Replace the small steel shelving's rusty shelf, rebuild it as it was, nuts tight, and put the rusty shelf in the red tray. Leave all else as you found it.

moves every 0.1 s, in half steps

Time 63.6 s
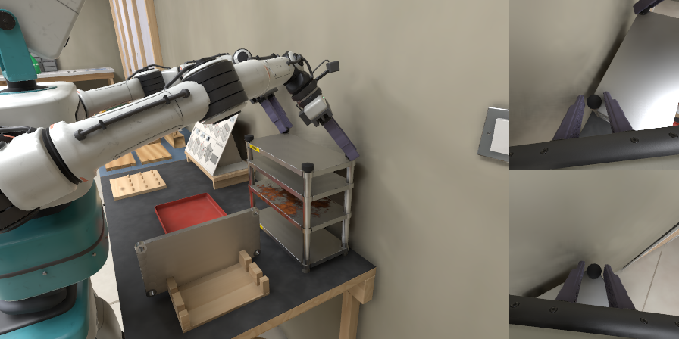C522 R559568433561579491485500401039e483517373 L524568499551582474455500411039e417526499

hold
L500500500
hold
R502500499500500500461 L500500500500500500461
L500500500
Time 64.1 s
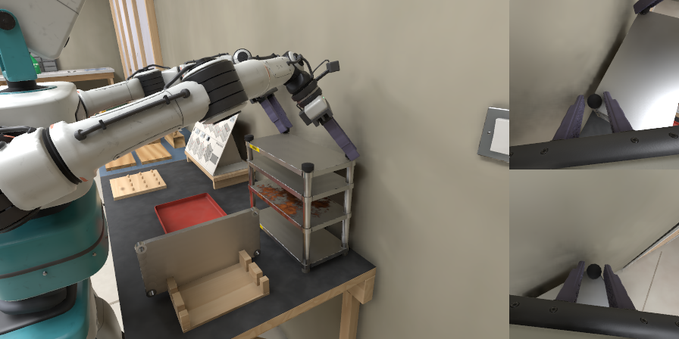C522 R559568433561579491485500401039e483517373 L523568499551582474455500411039e417526499

hold
R498500501
hold
hold
hold
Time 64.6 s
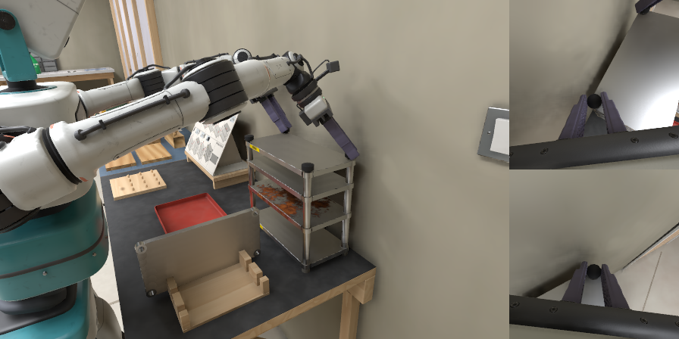C522 R559568433561579491485500401028e483517373 L523568499551582474455500411028e417526499

R501500502500482500500 L501500502500482500500
R501500504500454500500e533474418 L501500504500454500500e463482528
R499500504501434502500 L501500504500436500500
R499500504501426502500 L502500506500428500500
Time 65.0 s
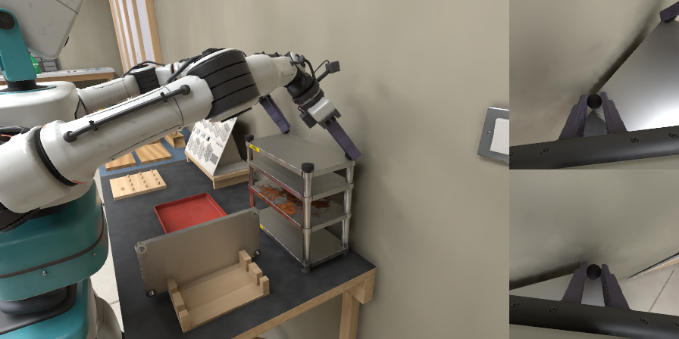C522 R559568434561579509515500401028e489513358 L524568499556582491484500401028e411522503

R497500505500424500500 L500500506498424501500
R497500505500422500500e522520416 L500502506498420501500e518458471
R497500503501420502500 L499502504500418500500
R497500503500422500500 L497502505500420500500
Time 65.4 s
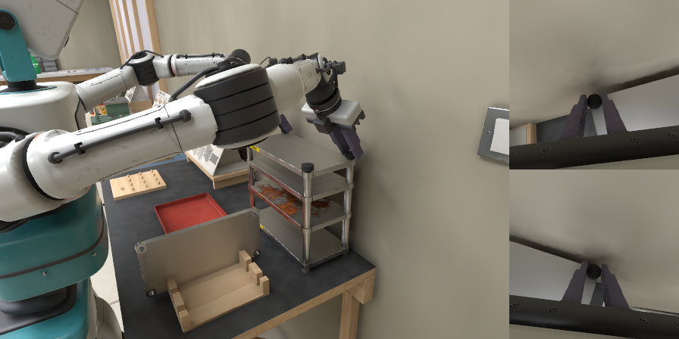C522 R559568435545579543568501427028e495518339 L523568500552582525542501409028e415514497

R497500503500426500500 L497502505497424499500
R497500503500430500500 L497502505499430498500
R497500503499432498500 L497502505500434500500
R496500501499446498511 L497502503500446500511e551508428
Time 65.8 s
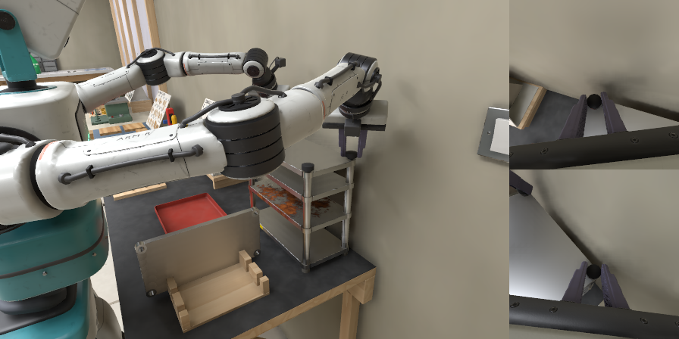C522 R558568435516579559596501474028e496527342 L523568501531582548583500445028e428513482

R498500501499474498500 L499502503499474498500
L501502502499494498500
hold
R502502499
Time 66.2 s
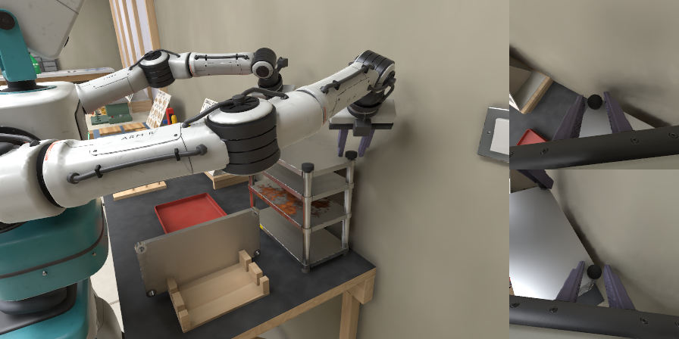C522 R557568435509579561599500485039e495527346 L523568501525582551590500456039e431514477

R502502499500500500500
R502500499500512500500 L502498499500514500500
R502500499500540500500e507484454 L502498499500540500500
R502498499500560500500 L501498497500560500500
